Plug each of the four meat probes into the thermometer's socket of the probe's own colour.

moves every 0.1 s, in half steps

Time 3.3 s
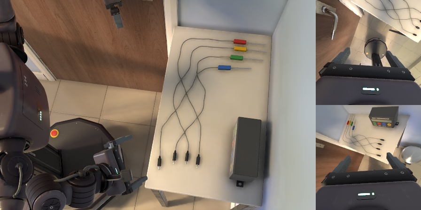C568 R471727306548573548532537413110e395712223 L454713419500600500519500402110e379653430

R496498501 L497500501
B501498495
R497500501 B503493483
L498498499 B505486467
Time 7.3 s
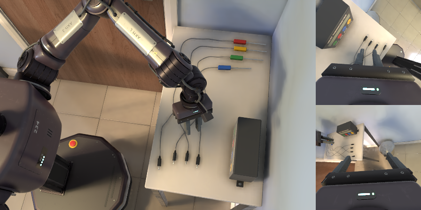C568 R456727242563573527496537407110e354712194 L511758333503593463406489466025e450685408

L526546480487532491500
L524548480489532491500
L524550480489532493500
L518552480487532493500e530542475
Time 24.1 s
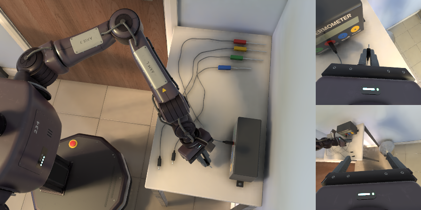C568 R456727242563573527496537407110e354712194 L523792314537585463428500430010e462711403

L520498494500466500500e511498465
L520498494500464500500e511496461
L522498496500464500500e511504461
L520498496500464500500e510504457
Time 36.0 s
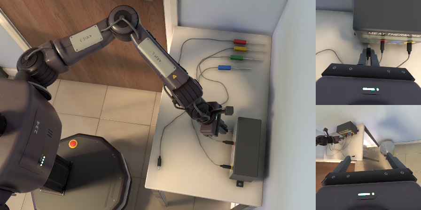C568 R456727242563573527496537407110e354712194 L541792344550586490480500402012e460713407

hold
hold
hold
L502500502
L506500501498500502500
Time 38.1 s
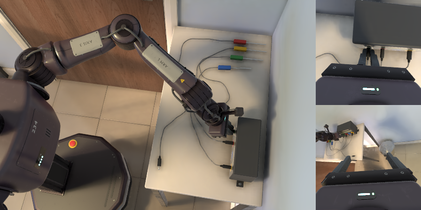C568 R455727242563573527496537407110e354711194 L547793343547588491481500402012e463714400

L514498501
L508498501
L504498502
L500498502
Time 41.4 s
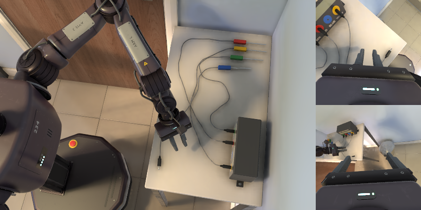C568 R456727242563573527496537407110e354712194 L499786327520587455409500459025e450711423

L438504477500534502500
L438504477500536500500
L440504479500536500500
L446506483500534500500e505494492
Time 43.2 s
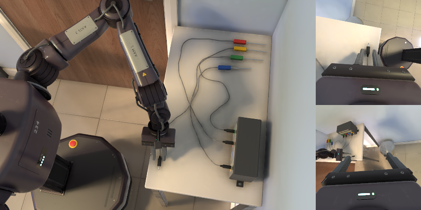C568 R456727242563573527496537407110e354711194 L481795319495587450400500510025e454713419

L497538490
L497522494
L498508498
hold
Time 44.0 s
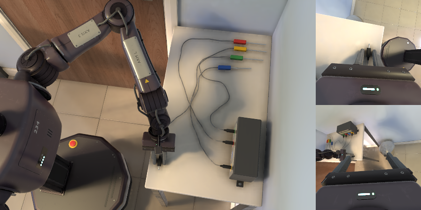C568 R456727242563573527496537407110e354712194 L481801317496587451400500509022e456716417

hold
hold
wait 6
L500498500
hold
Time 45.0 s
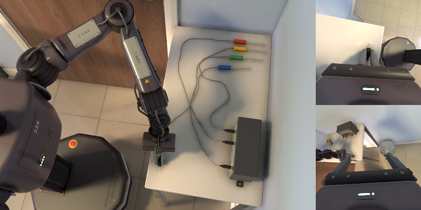C568 R456727242563573527496537407110e354712194 L481801317496587451400500509012e456716417

hold
L500490502498498500500
L504480502498494500500
L512468503500484500500
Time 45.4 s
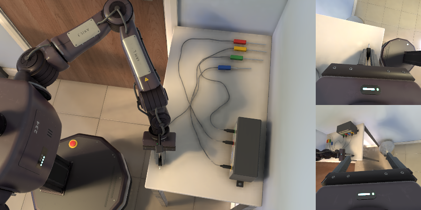C568 R456727242563573527496537407110e354712194 L482799317497586450400500507012e455715417

L520462502500476500500e496484500
L532466503500468500500e498486498
L545478504500464500500e501492494
L551488506500464500500
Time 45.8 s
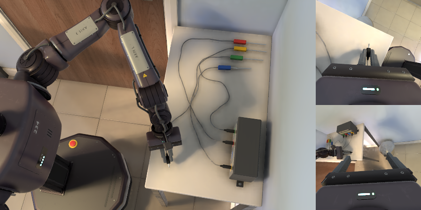C568 R456727242563573527496537407110e354712194 L491792317510587451402500480012e454712418

L553494506500464500500
L553498506500462500500
L553500506500462500500
L553498508500464498500
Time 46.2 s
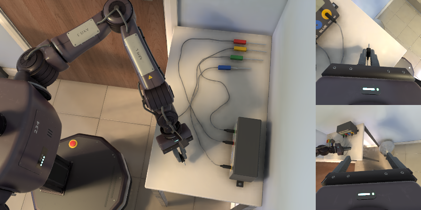C568 R456727242563573527496537407110e354711194 L503792318523587456412499453012e456713416

L553498508500464498500
L553498508500462500500
L553498508500462500500e514496473
L551498508500464500500e515496469
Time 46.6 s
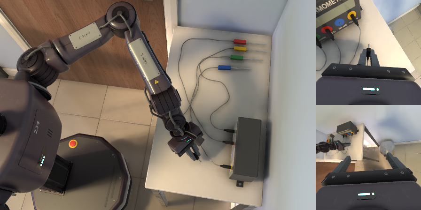C568 R456727242563573527496537407110e354711194 L516792320535587464429500429012e459713411

L551496508500464498500e515498467
L551498508500462498500
L551498510500462500500
L551498508500464500500
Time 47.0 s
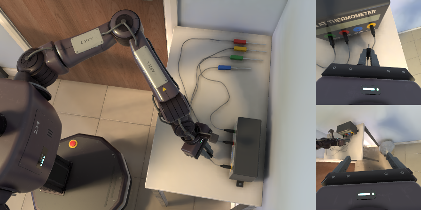C568 R456727242563573527496537407110e354711194 L528791321544587476452499412012e462713403

L549498508500464500500
L541500507500464500500
L532502503500468498500
L522502502500476498500
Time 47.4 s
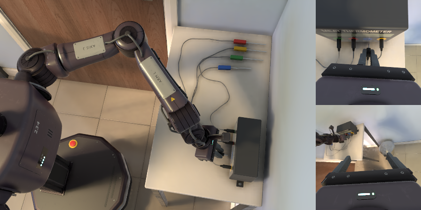C568 R456727242563573527496537407110e354711194 L536792322549586488476500403012e465715394

L512500503500484500500
L504500504
L500500502500498500500
hold
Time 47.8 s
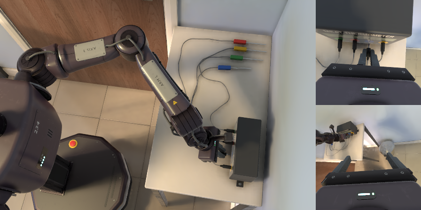C568 R456727242563573527496537407110e354711194 L538792322549587490481500402012e466716391

L498498502
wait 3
L502498500
L508498499
L508498499
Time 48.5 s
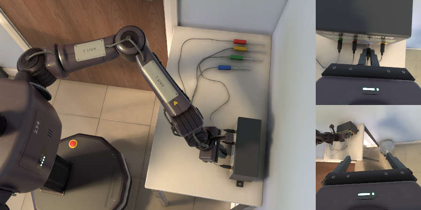C568 R456727242563573527496537407110e354711194 L539792322549587490481500402012e466716390

L508498501e503494486
L508498501
L510498499
L510498499
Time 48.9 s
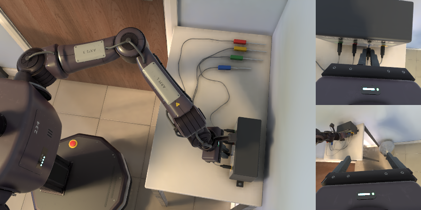C568 R456727242563573527496537407110e354712194 L541792322549587491481500402012e466715388

L510498499
L512498499500500498500
L514498499
L516498499
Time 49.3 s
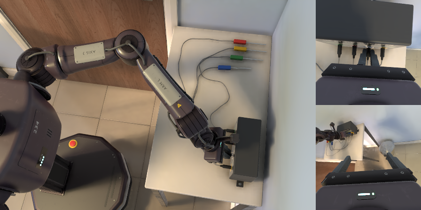C568 R456727242563573527496537407110e354711194 L542792322548587491481500402012e466715386

L518498498
L518498498
L522498498
L518498498
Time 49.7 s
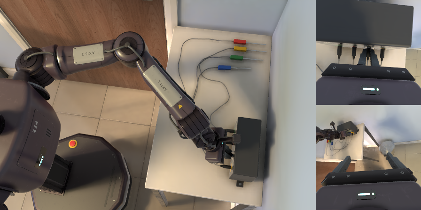C568 R455727242563573527496537407110e354711194 L543792321547588491481500402012e467716385

L512498499
L508498499
L504498502
L498498502
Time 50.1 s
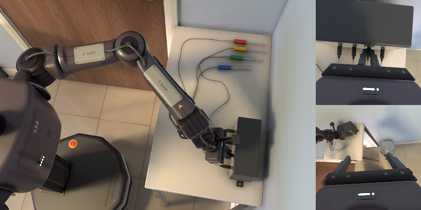C568 R456727242563573527496537407110e354711194 L543792321548587491481500402012e467715386

L496498502
hold
hold
hold
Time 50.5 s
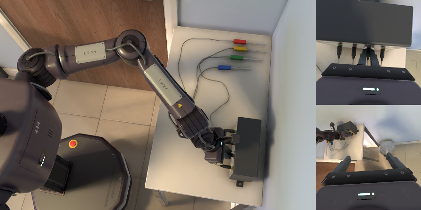C568 R456727242563573527496537407110e354711194 L543793321549587491481500402012e466715387

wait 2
L498496500500500500513
hold
L496490502
L490480503
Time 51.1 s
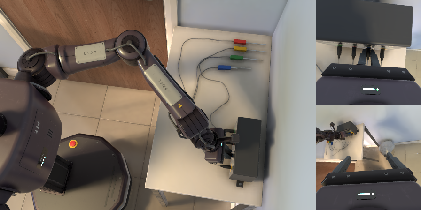C568 R456727242563573527496537407110e354712194 L543793321549587491482500402013e466715387

L476462506
L465448509500500500540
L451436514500500500540e490464527
L441430515500500500540
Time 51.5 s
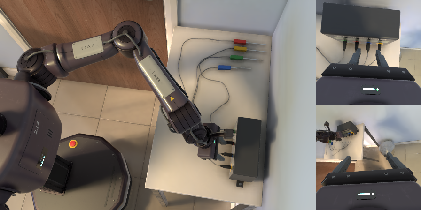C568 R456727242563573527496537407110e354712194 L535781323549586491481500402053e464709393

L435430514500500500540
L435440514500500502540
L451456512500500502540
L469472509500500500540
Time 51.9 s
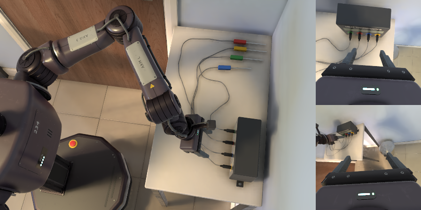C568 R456727242563573527496537407110e354712194 L522768325549586490481500402079e461703400

L484488505500500500531
hold
hold
hold
